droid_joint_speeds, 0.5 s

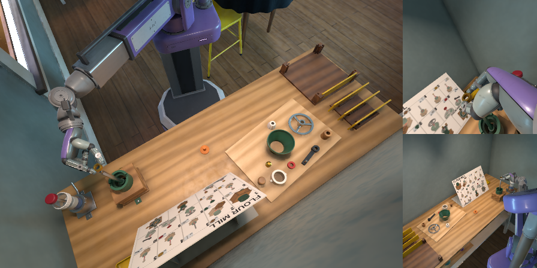R joints 41 95 148 60 -52 8, 732 -360 280, 64 64 -42, 71 -71 -1, 3, tips 14 30 122, 16 63 122, 7 33 70, -8 28 64, -17 31 56. Torso joints 642. Base. Camera 980 -56 843, -42 4 -91, 25 97 -8

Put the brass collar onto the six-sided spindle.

[0.01, -0.03, 0.008, 0.02, 0.01, -0.04, 1.00, 0.000, 0.000, 0.000, 0.000, 0.000, 0.000, 0.000, 0.000, 0.000, 0.000, 0.000, 0.000, 0.000, 0.000, 0.000, 0.000, 0.000, 0.000, 0.000]
